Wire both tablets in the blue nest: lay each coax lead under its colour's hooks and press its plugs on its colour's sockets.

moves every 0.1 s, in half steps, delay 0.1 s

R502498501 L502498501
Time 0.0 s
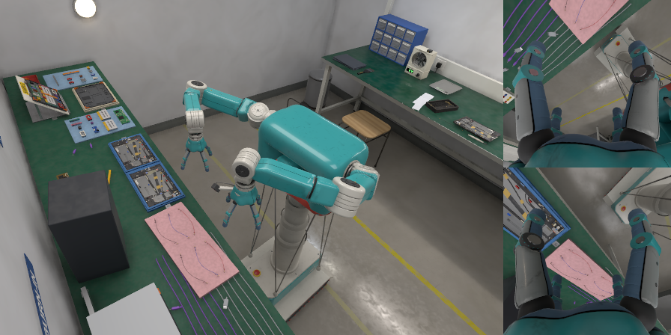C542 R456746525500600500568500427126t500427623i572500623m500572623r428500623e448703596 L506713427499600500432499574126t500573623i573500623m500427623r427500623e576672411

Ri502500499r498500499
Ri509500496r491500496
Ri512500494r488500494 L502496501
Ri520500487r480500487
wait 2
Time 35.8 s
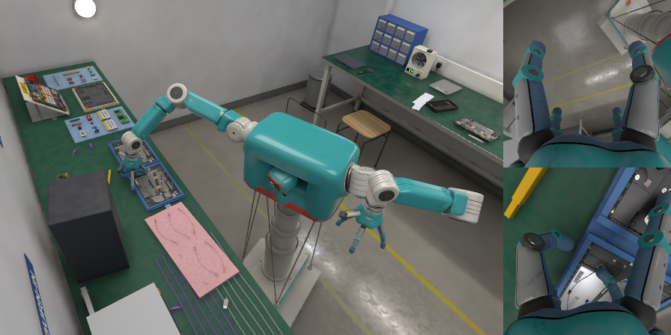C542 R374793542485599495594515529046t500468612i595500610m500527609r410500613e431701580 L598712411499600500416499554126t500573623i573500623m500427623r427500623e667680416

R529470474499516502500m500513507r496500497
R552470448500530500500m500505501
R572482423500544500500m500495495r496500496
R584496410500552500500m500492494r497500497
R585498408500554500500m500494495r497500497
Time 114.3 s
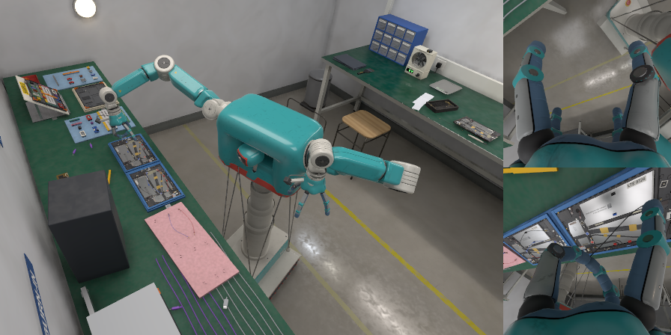C542 R361762579522596485556500583000t500496611i585500617m500506611r416500617e410689622 L561712442499600500420500559126t500573623i573500623m500427623r427500623e631679443

hold
R497498505
R495498511
R493498517
R490496520
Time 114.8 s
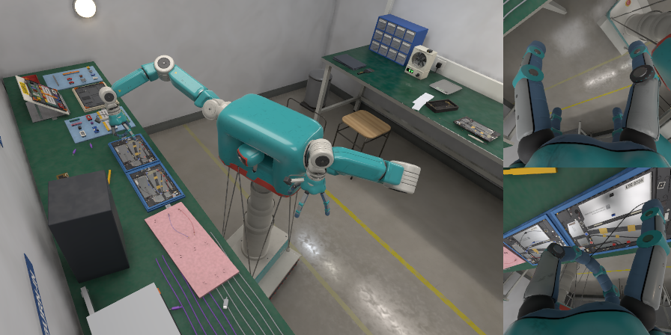C542 R360762580522596485556500583000t500496611i585500617m500506611r416500617e410689622 L561712442499600500420500559126t500573623i573500623m500427623r427500623e631679443

R489498519
R489500519
R490502520
R490504520
R491508516
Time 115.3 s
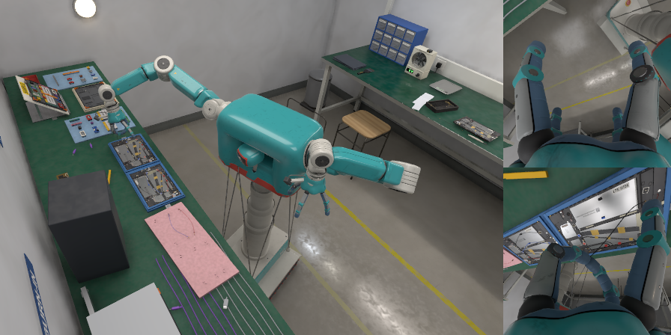C542 R358762585522596485556500583000t500496611i585500617m500506611r416500617e409690622 L561712442499600500420500559126t500573623i573500623m500427623r427500623e631679443

R495512511
R508522499
R523534485502500501500
R525546471
R523554460
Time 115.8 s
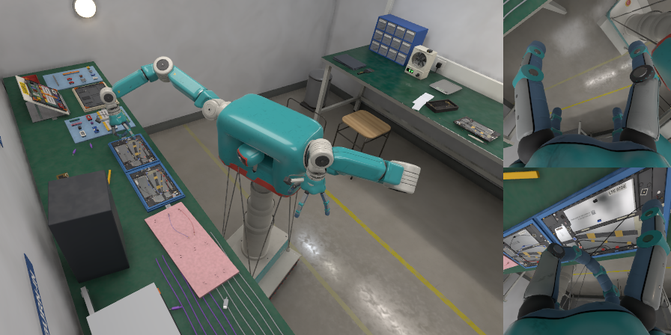C542 R359769585521597486556500583000t500496611i585500617m500506611r416500617e409691622 L561712442499600500420500559126t500573623i573500623m500427623r427500623e631679443

R519558457500500503500
R516556460503500507500
R516554467510500514500
R516550474517500522500
R514540480519500526500
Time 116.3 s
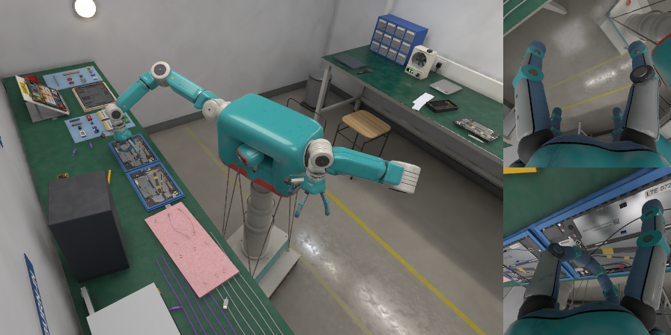C542 R364783575516598489556500583000t500496611i585500617m500506611r416500617e406697620 L561712442499600500420500559126t500573623i573500623m500427623r427500623e631679443

R509528487514500525500
R505514493508500516500
hold
hold
hold
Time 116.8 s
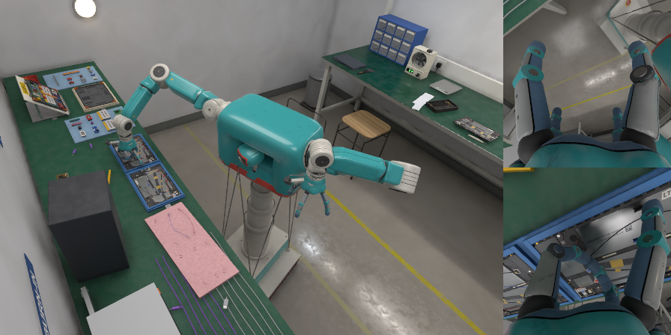C542 R365791572500600500556500583000t500496611i585500617m500506611r416500617e405699620 L561712442499600500420500559126t500573623i573500623m500427623r427500623e631679443

hold
R500504500
R500512500
R501514498
R501510498
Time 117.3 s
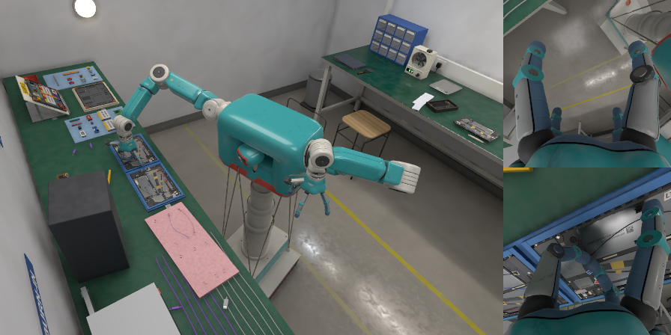C542 R365792572500600500556500583000t500496611i585500617m500506611r416500617e405700619 L561712442499600500420500559126t500573623i573500623m500427623r427500623e631679443

R502508501
hold
R502500501
hold
hold
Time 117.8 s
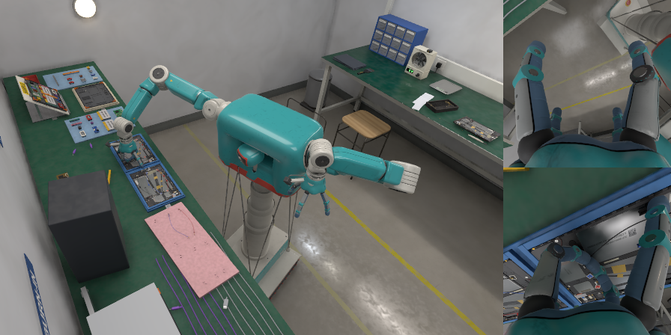C542 R365793572500600500556500583000t500496611i589500614m500506611r415500616e404701619 L561712442499600500420500559126t500573623i573500623m500427623r427500623e631679443

R500498500t500501500i498500502m500498499r500500501
Rt500500501i499500500m500499500r499500500
Rt500498500i500500499m500502500r501500500
R500496500t500497500i501500499m500503500r499500499
R500484500t500495500i500500501m500505500
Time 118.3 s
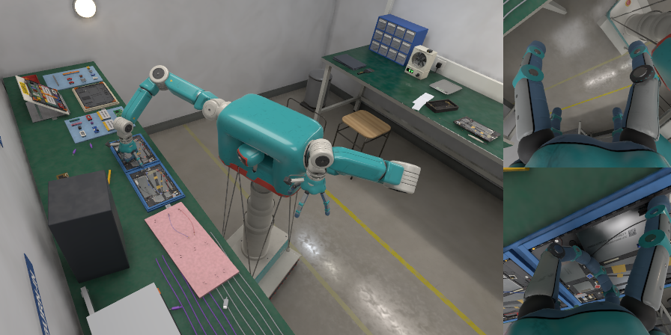C542 R365793572500600500556500583000t500495611i590500613m500506611r415500617e404701619 L561712442499600500420500559126t500573623i573500623m500427623r427500623e631679443

R498470503500502500500t500500499i499500501m500501500r501500500
R492464519500514500500t500499500i499500500r498500499
R479466539500528500500i503500497r494500496
R459478571500550500500i506500496r492500494
R445492598500570500500r493500495
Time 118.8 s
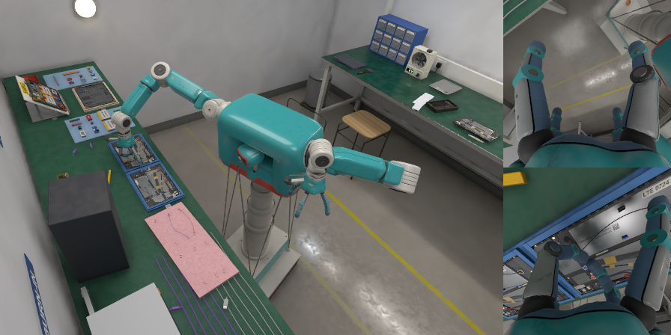C542 R363787576500600500564500576002t500493611i590500613m500508611r412500615e406696620 L561712442499600500420500559126t500573623i573500623m500427623r427500623e631679443

R439498606500576500500i503500497r495500496
R441496603499574502500i502500499
R456496579499556502500r499500499
R472498554500536500500r497500497
R486500527500518500500r497500497
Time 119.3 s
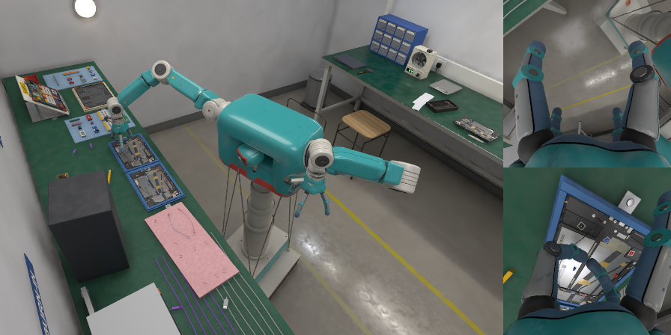C542 R348786601500600500597500523003t500492611i596500609m500508611r406500611e407695622 L561712442499600500420500559126t500573623i573500623m500427623r427500623e631679443

Rr497500497
Rr498500498
hold
R500500500
R496516492500494500500r498500498
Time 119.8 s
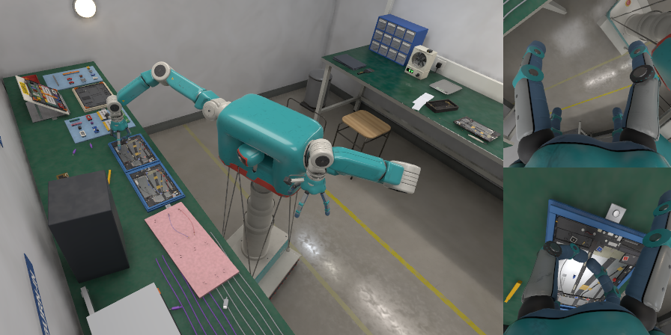C542 R346786604500600500599500515003t500492611i596500609m500508611r406500611e407697622 L561712442499600500420500559126t500573623i573500623m500427623r427500623e631679443

R493532485500490500500
R494536488500492500500
R496528495r498500498
R500514500
Rr498500498
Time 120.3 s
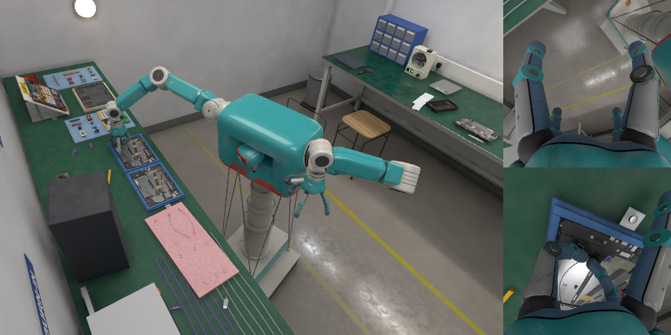C542 R345794602500600500598500521002t500492611i596500609m500508611r407500612e405703621 L561712442499600500420500559126t500573623i573500623m500427623r427500623e631679443

Rr498500498
Rt500499501m500501501
Rt500503501m500497501r496500496
Rt500504501m500496501
Rt500504500m500495500
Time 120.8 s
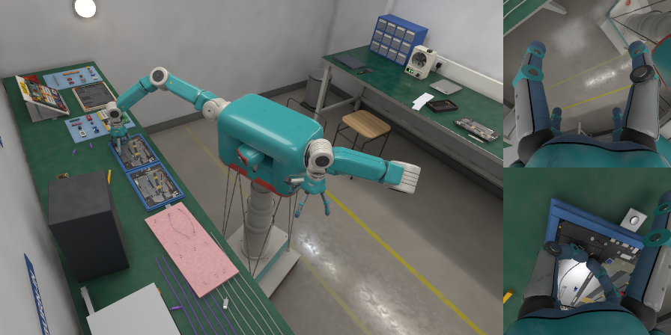C542 R345794602500600500598500521000t500494611i596500609m500507611r408500612e405703621 L561712442499600500420500559126t500573623i573500623m500427623r427500623e631679443

Rt500502499i499500501m500497498
Rt500504497i495500504m500494496r499500499
Rr501500501
Ri495500504m500494496r503500502
Ri495500504r503500502
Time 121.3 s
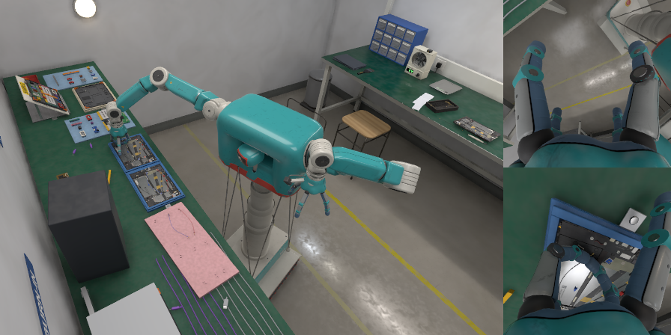C542 R345794602500600500598500520000t500496611i593500611m500505611r409500613e405703621 L561712442499600500420500559126t500573623i573500623m500427623r427500623e631679443

R500500500i495500504r503500502
R500492500i494500504r505500503
R500486500i494500504r505500503
R500486500r505500503
Ri496500502r505500503
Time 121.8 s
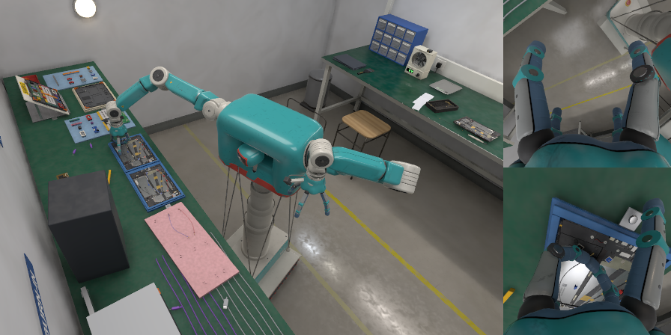C542 R345793602500600500598500521000t500496611i585500617m500505611r414500616e405702621 L561712442499600500420500559126t500573623i573500623m500427623r427500623e631679443

Rr505500503
hold
R499498502501498498500i498500501
R494500498505494486500e483524478
R489504495509492474500i500500501m500495496r502500501
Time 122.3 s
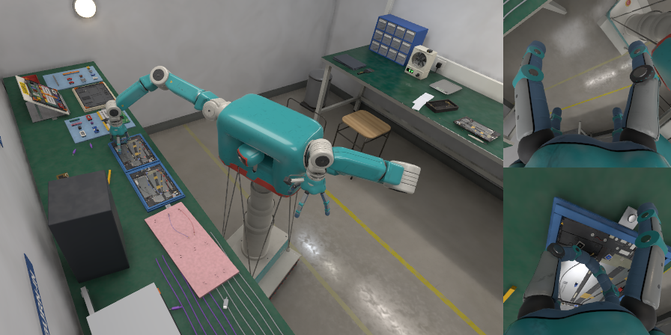C542 R345792602500600500598500521000t500496611i581500619m500505611r417500618e405702621 L561712442499600500420500559126t500573623i573500623m500427623r427500623e631679443

R485504490510490468500t500503498i501500499r501500501
R489504492509490470500i502500499m500495497r501500500
R493500490504494481500i503500498r501500500
R493502490501498496500r500500499
R495504494498500513500r498500499
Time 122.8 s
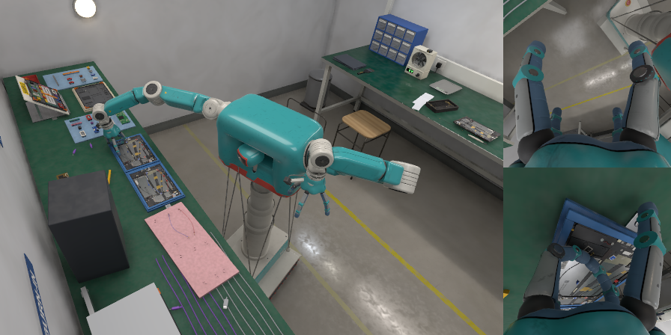C542 R343793600524597507593475528000t500496612i582500619m500505612r418500618e397716608 L561712442499600500420500559126t500573623i573500623m500427623r427500623e631680443

R498506499497502522500
R500506497496502517500i501500499
hold
R496504495
hold
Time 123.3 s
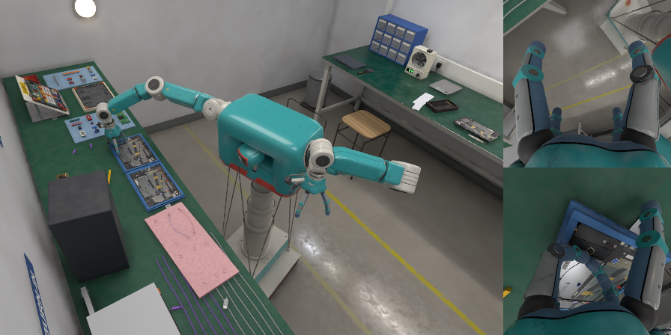C542 R342793600514599503594485530000t500496612i584500617m500505612r416500618e400712613 L561712442499600500420500559126t500573623i573500623m500427623r427500623e631680443

hold
R500496497503504502500
R498492499
R497492498
R496496495
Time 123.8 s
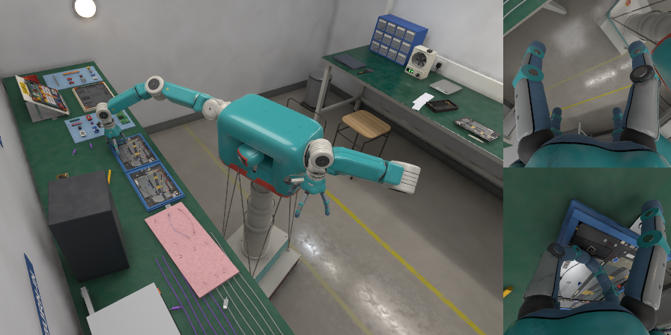C542 R342792599514599504595485529000t500496612i585500617m500505612r416500617e400711613 L561712442499600500420500559126t500573623i573500623m500427623r427500623e631680443

R498504496
R498510499
R500508500
hold
hold
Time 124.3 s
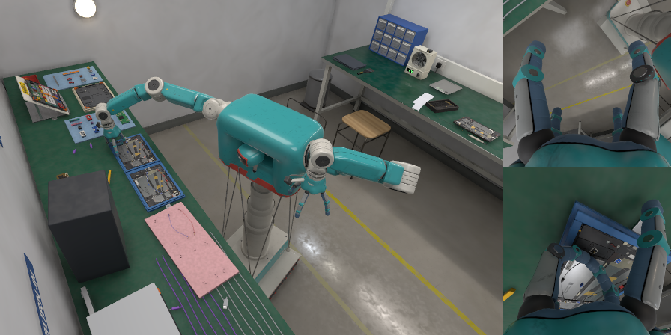C542 R341793599514599504595486529000t500496612i585500617m500505612r414500616e399712612 L561712442499600500420500559126t500573623i573500623m500427623r427500623e631680443

R500502500t500502498m500496497r501500500
R500498500t500501499m500499499r501500500
Rt500499500m500501500r499500500
R500496500502500501500r501500501
R497486500499500504500t500498500m500502500r500500501
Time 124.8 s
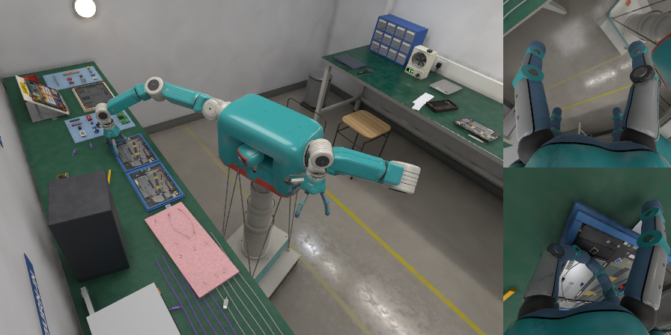C542 R341793599514599504595486529000t500495612i585500617m500506612r414500616e399712612 L561712442499600500420500559126t500573623i573500623m500427623r427500623e631680443

R493478503497500510500t500497500m500503500
R483482503495500521500t500492500i503500498m500507500r498500498
R475490504492500531500t500485500i507500495m500515499r496500497
R472494505491500533500t500479499i508500494m500521499r495500496
R475494504492500529500t500482501i507500495m500519501r495500496
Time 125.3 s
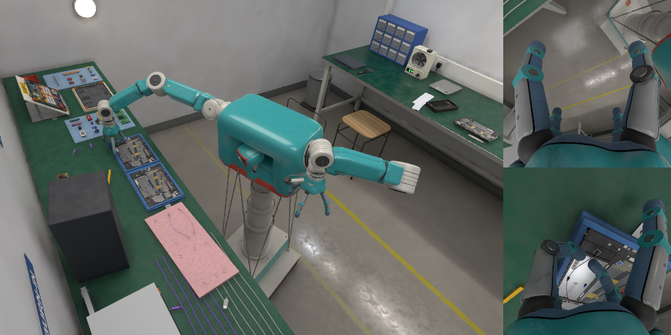C542 R337790599496600499596504529020t500483612i589500614m500516611r413500616e403705618 L561712442499600500420500559126t500573623i573500623m500427623r427500623e631680443

R486496502494500518500i505500496m500512501r496500497
Ri504500497
Rt500499500r497500497
Rr497500497
Rr495500495
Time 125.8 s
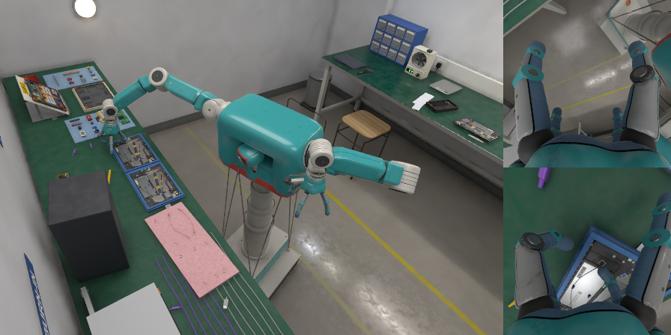C542 R334790599485599496595516529050t500468613i596500609m500531612r409500613e404703619 L561712442499600500420500559126t500573623i573500623m500427623r427500623e631680443

R500506500r493500494
R502516501
R503522502r497500497
R503520502r498500498
R502524501
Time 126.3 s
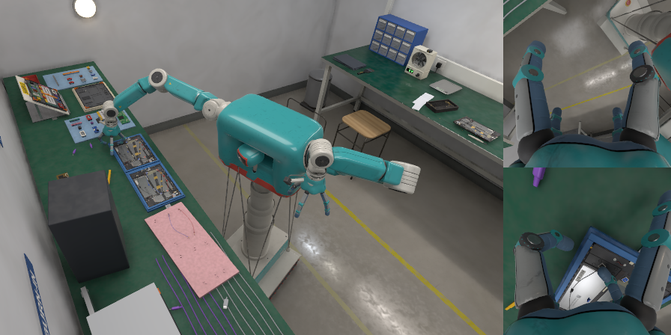C542 R334792599485599496595516529048t500468612i596500609m500530610r405500609e403705619 L561712442499600500420500559126t500573623i573500623m500427623r427500623e631679443

R502528501r499500499
R500526500m500504506
Rm500506508
Rm500508509
Rm500509510
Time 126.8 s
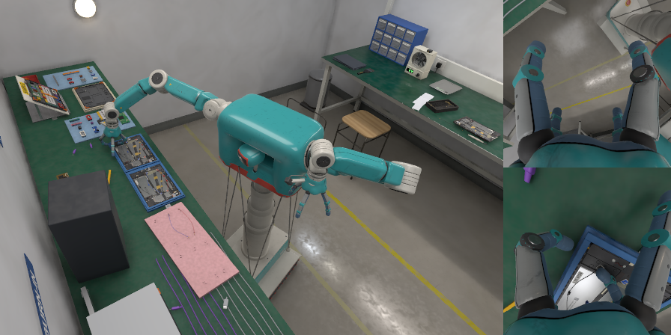C542 R335794600485599496595515528046t500468612i596500609m500527606r404500608e403706619 L562712442499600500420499559126t500573623i573500623m500427623r427500623e631680443

Rm500510511
R497512500m500511512
R500494500m500513512
R509478491499504502500m500513510
R527472475499514502500m500513507
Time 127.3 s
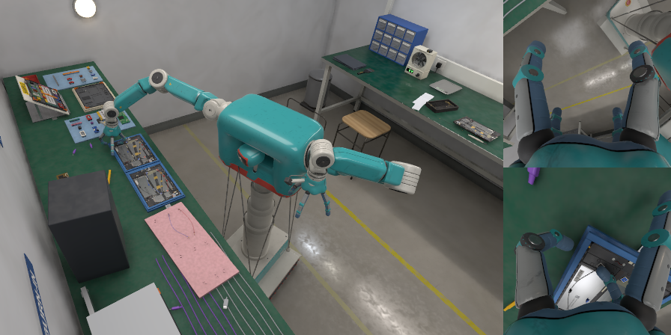C542 R335792600485599496595515528048t500468612i596500609m500529613r404500608e403704619 L561712442499600500420500559126t500573623i573500623m500427623r427500623e631680443

R549470452499528502500m500504500
R572480426500542500500m500494495
R583494412498548499500m500492494
R585498408498552499500
R573502422499546502500
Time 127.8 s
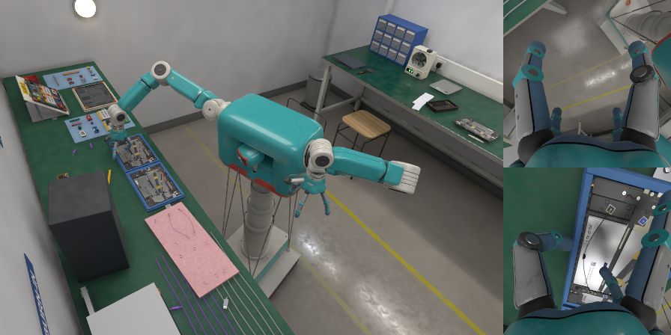C542 R351787582485599501599515496051t500469613i596500609m500533614r404500608e407695621 L561712442499600500420500559126t500573623i573500623m500427623r427500623e631680443

R550510447499532502500m500499499
R526514470500516500500
R510508490
R504500498498502499500
hold
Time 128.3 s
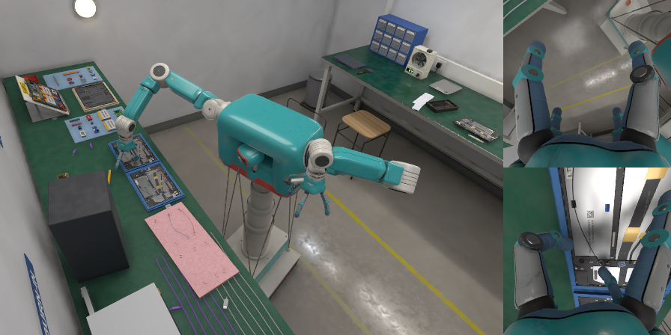C542 R361790572485599504596516477050t500468612i596500609m500532612r404500608e405698619 L561712442499600500420500559126t500573623i573500623m500427623r427500623e631680443

hold
R497508500
R498518499
R501522498
R502520501
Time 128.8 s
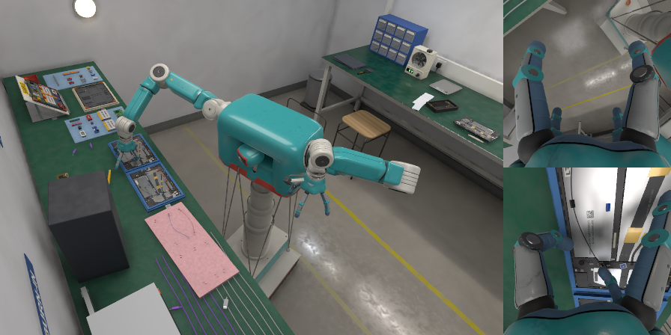C542 R361791572485599504596515476050t500468612i596500609m500531612r404500608e405699619 L561712442499600500420500559126t500573623i573500623m500427623r427500623e631680443

R502524501
R500528503m500504504
Rm500505506
R498520503m500508509
Rm500509510
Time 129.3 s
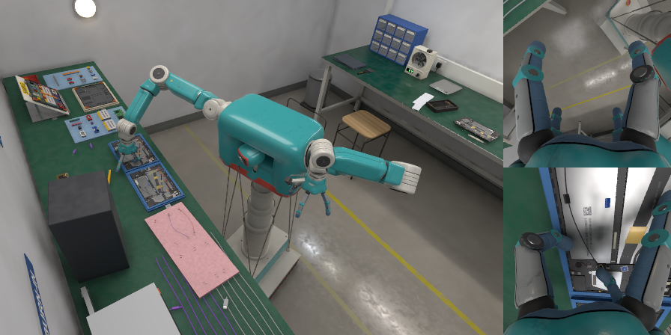C542 R362794571485599503596515476045t500468612i596500609m500527606r404500608e404701619 L562712442499600500420499559126t500573623i573500623m500427623r427500623e631679443

Rm500511511
R497516505t500504499m500503509
R498498503t500505499m500500506
R500478500m500500505
R510462485502496501500t500506499m500498502
R530450465501490498500t500506499m500495500
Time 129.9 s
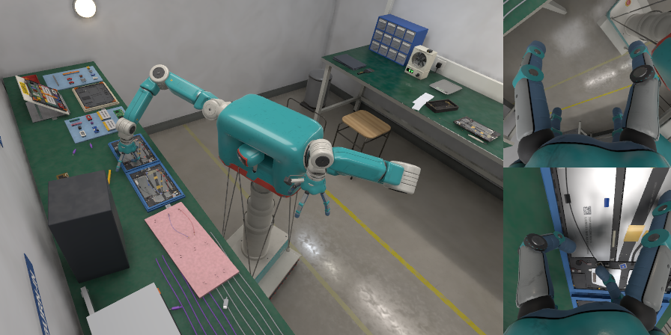C542 R362792571486599503596515476040t500473612i596500609m500526611r404500608e405699619 L561712442499600500420500559126t500573623i573500623m500427623r427500623e631680443

R554458438500480493500t500505500m500495500
R573472415501472488500t500503500m500495500
R584480400500468486500t500503500m500495500
R587480395499468487500t500503500m500495500
R587482395498468489500t500503500m500495500e468542445
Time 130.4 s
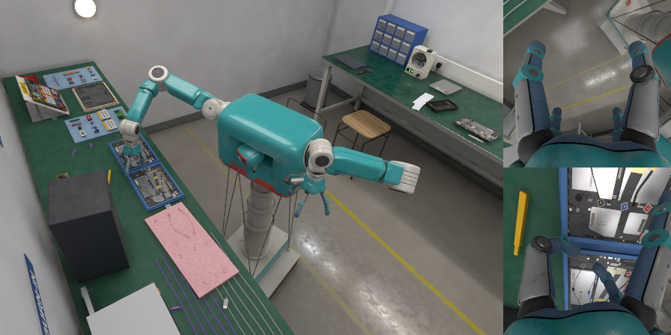C542 R380782550494600502600506499026t500480611i596500609m500519611r404500608e400704613 L561712442499600500420500559126t500573623i573500623m500427623r427500623e631680443

R588486398500468490500t500504500m500495500e468544435
R589490396500466493500t500504500m500495500e468550421
R589494396501466496500t500504500m500495500
R587496395498468499500t500504500m500495500
R589498396498468499500t500504500m500496500
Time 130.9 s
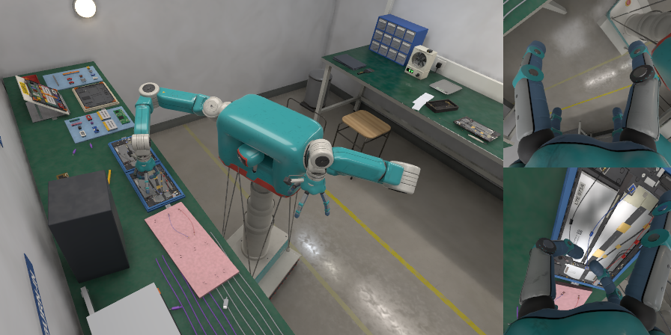C542 R401780524500600501596500527014t500485611i596500609m500513611r404500608e394714595 L561712442499600500420500559126t500573623i573500623m500427623r427500623e631680443

R589498396498468499500t500505500m500497500
R590498395500466500500t500501499m500498498
R589500396500466500500t500502498i497500502m500495497r504500503
R588500398500468500500t500501499i499500500m500498499r500500501
R584504403500470500500t500502500i498500502m500497499r503500502
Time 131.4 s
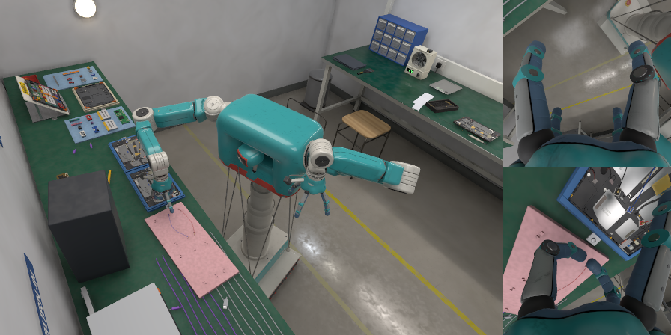C542 R425780496500600500583500555005t500490610i595500609m500508610r405500609e395726562 L561712442499600500420500559126t500573623i573500623m500427623r427500623e631680443

R579506409498470499500t500502500i497500502r503500503
R577510412498472499500i496500503r504500503
R574514413497474500500t500500501i503500498m500503502r497500498
R572516416499474502500
R568514421500474500500
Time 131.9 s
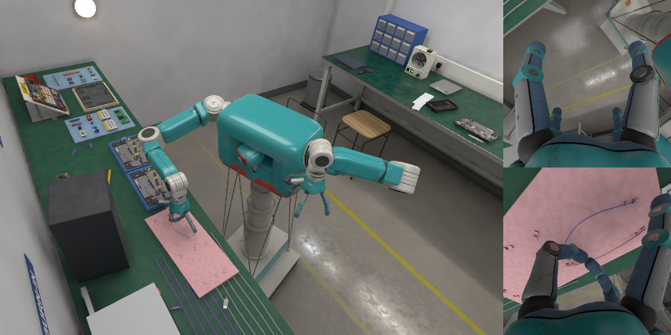C542 R447783470500600500565500576000t500492610i592500612m500506609r408500612e409730532 L561712442499600500420500559126t500573623i573500623m500427623r427500623e631680443

R555510436498478499500
R539506456498486499500
R519502480
R506500495499498502500
hold
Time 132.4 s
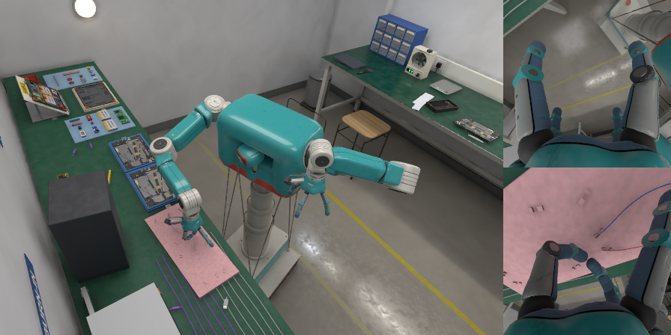C542 R459786455500600501552499586003t500492611i596500608m500508611r404500608e423730518 L561712442499600500420500559126t500573623i573500623m500427623r427500623e631680443

hold
R484506513
R467516523
R456522527500502500500
R460524525
